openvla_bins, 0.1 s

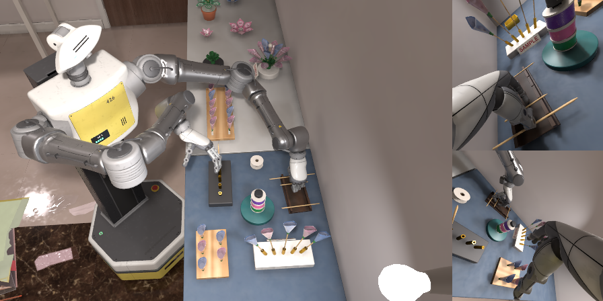R -90 52 1371, -2 90 44, 97 12 -19, 104, tips 9 -10 133, 25 112 135, 7 113 135, -11 113 131. L 282 144 1610, 2 51 86, -13 -85 51, 4, tips 17 -36 122, 18 -66 124, 7 -47 80, -11 -44 71. Base. Camera 1397, -3 -61 -79

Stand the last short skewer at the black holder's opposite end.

128 128 128 128 128 128 255 128 128 128 128 128 128 128 128 128 128 128 128 128 128 128 128 128 128 1 129 125 128 128 130 128 128 128 128 128 128 128 128 128 128
